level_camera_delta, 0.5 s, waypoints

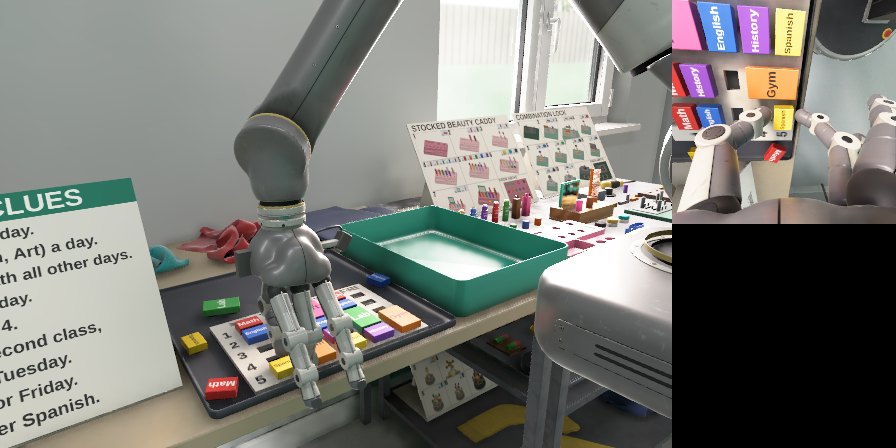R -71 345 551, 1 100 -7, 53 -7 -85, 31, tips 0 -29 176, 30 111 167, 0 26 179, -30 111 167. Base. Camera 387, -1 29 96, 100 3 0

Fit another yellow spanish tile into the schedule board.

R478483490501512499501i500508494m500500500r500507495 B500500500
